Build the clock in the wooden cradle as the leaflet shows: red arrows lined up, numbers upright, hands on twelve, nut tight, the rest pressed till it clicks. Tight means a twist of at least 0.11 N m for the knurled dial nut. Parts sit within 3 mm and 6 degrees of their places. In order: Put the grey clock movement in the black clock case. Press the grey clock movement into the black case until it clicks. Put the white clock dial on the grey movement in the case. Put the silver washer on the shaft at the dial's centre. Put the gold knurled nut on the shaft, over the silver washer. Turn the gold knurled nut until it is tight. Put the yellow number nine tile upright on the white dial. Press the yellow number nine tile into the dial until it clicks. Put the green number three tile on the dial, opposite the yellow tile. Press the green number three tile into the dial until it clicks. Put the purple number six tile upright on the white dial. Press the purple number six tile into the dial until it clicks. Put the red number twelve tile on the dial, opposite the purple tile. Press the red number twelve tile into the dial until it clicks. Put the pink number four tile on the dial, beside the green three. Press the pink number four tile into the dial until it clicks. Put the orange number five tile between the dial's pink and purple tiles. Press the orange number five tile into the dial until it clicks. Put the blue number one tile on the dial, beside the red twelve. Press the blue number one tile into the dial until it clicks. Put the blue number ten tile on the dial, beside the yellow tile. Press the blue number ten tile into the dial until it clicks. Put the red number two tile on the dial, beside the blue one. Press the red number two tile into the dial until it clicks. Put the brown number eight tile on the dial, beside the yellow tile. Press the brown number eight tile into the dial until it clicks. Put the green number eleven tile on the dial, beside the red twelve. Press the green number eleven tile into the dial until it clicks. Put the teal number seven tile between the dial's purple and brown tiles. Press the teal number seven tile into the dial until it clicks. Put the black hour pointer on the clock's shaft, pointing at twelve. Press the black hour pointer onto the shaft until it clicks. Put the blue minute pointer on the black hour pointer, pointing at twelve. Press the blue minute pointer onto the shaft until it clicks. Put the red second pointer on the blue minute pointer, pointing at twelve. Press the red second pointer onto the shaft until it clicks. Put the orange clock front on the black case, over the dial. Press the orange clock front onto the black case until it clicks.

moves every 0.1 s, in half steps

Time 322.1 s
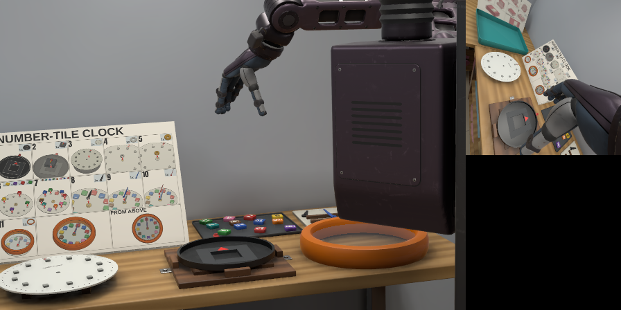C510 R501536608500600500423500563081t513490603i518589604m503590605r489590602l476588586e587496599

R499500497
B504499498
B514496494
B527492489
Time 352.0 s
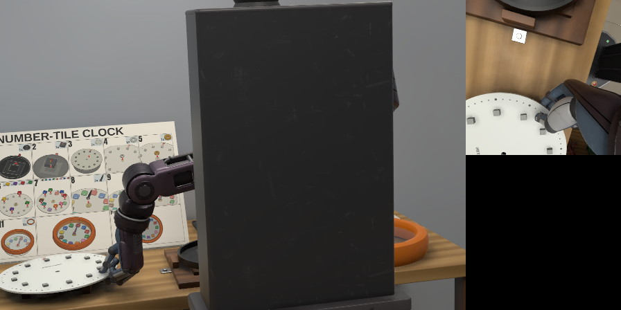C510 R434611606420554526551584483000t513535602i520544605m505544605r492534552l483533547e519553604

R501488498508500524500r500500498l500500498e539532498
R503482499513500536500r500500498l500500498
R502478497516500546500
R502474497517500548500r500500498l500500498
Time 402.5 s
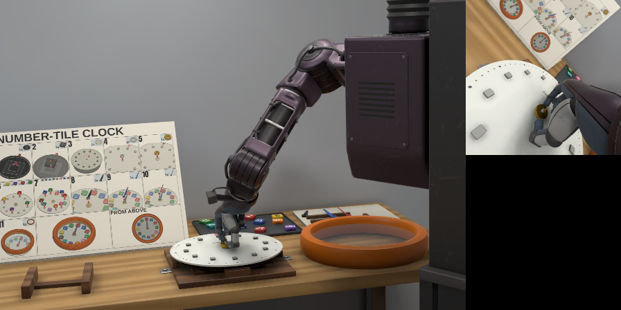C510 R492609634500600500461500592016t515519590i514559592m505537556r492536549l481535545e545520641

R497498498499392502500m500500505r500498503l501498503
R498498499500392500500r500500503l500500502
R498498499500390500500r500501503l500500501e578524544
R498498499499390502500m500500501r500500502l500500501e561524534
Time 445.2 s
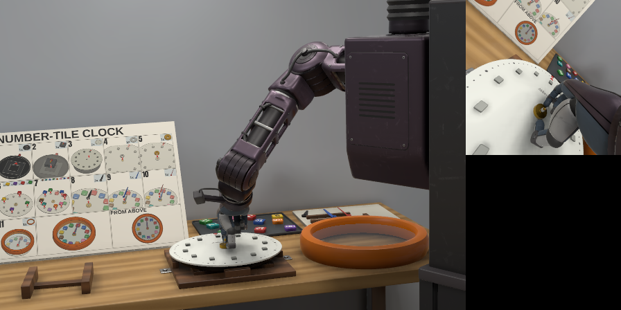C510 R492610635500600500480500598015t513520591i514558591m506537557r492533552l482533547e539521637

R501500498500490500500t501500500m500500504l500500501
Rl500500501
Rm500500502r500500502l500500501
R499498497500502500500t501505500i500495500m499500502r500501502l500500502
R499498497500512500500
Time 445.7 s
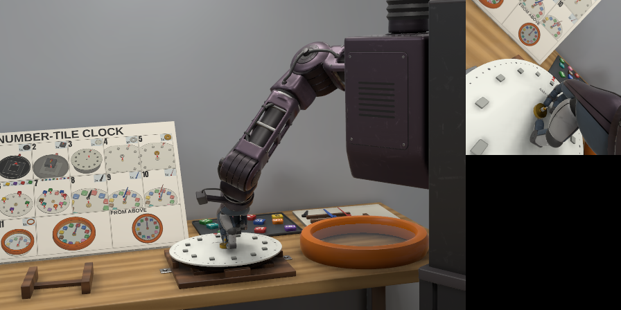C510 R492610635500600500479500598015t514520591i514558591m506536561r492533554l482533548e540521638

R499498497500530500500
R499500497502564501500i500501500
R499500497502596501500t500500499i500497499e458516455
R500500496500606500500t501502498i501495498m500500499r500500499l501500499e442498435
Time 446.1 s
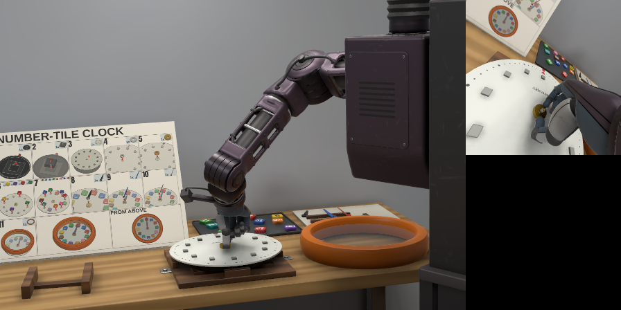C510 R492610635500600500521500598010t514523591i514556592m505536562r492534555l482533550e536525633

R498498496501594498500t501503498i501494498m500500498r500500498l501500498e449496438
R499498497501558498500t501505498i501495498m501500497e469500459
R498498499500524500500t502506498i501494498r500500498l500500498
R499498502m500500497r500500498l500500498
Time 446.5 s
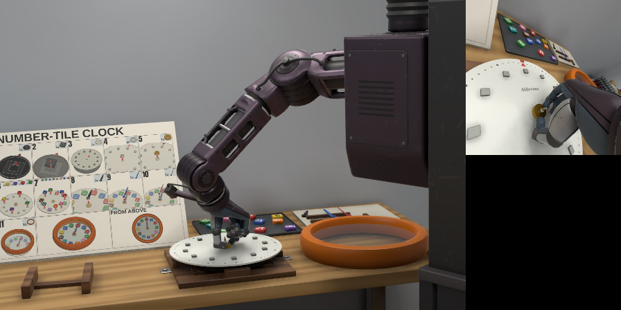C510 R492610634500600500562500579009t513524590i515554591m506536559r492534553l482533548e529524624

Rt502507498i501493498r500500498
Rt502508497i501492497m500500497r500500498l500500498
R499500502500492500500t501504498i500496498m500500499r500500499l500500499
R500500500500482500500t500500499i500500499m500500502r500500501l500500501e506496509
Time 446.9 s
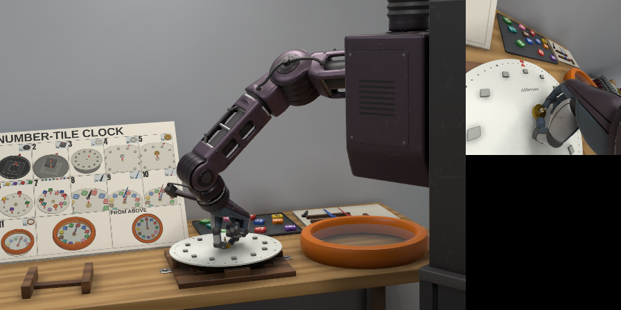C510 R492610634500600500561500579008t513524591i515553591m505536556r492534551l482533545e529524624

R501500503500454500500t500498500i500502500m500500502e521500530
R501500503500416500500t500495500i500504500e545506556
R500500500502396501500
R498498499501394503500t500498500
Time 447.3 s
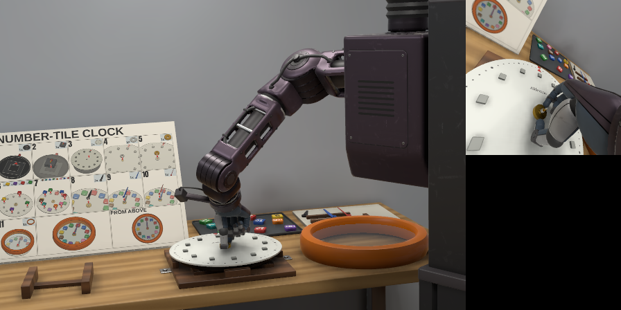C510 R492610635500600500514500599014t513520590i515557591m505536558r492534552l482533547e536523633

R499498497500422500500i499502500m500500501r500500501l500500501e534484536
R500498496500462500500m500500503r500500502
R499500497500490500500t501500500m500500503l500500501
Rm500500503r500500502l500500501
